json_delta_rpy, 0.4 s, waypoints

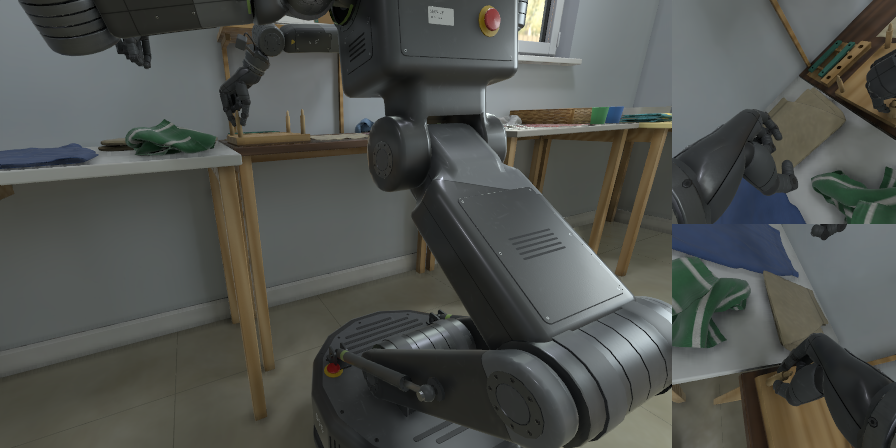R 431 298 847, 0 0 -100, 64 77 0, 3, tips 14 33 124, 17 56 126, 7 45 63, -10 43 56, -22 42 51. L 448 501 972, 0 0 -100, -98 17 0, 20, tips 16 -22 107, 17 -72 107, 6 -44 74, -10 -40 66, -21 -39 60. Base. Camera -510 427 848, 87 -38 -32, -41 -91 -3

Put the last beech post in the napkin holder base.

{"right": {"position": {"x": 0.0, "y": -0.1, "z": -0.2}, "grip": 0.13, "thumb": {"thumb_x": -0.1, "thumb_y": -7.7, "thumb_z": 0.2}, "index": {"index_x": -1.0, "index_y": 8.7, "index_z": 0.3}, "middle": {"middle_x": 0.0, "middle_y": -0.5, "middle_z": 2.0}, "ring": {"ring_x": 0.0, "ring_y": -0.9, "ring_z": 1.8}, "little": {"little_x": 0.6, "little_y": -0.5, "little_z": 1.5}}, "left": {"position": {"x": 0.3, "y": 0.2, "z": -0.3}, "rotation": {"roll": 0.1, "pitch": 0.0, "yaw": 0.0}, "thumb": {"thumb_x": 0.2, "thumb_y": -0.3, "thumb_z": 0.2}, "index": {"index_x": -0.4, "index_y": -0.1, "index_z": -0.2}, "middle": {"middle_x": 0.0, "middle_y": 0.0, "middle_z": -0.5}, "ring": {"ring_x": -0.1, "ring_y": -0.1, "ring_z": -0.5}, "little": {"little_x": 0.2, "little_y": 0.0, "little_z": 0.1}}, "base": {"forward": 0.0, "left": 0.1, "turn_left": 0.0}}
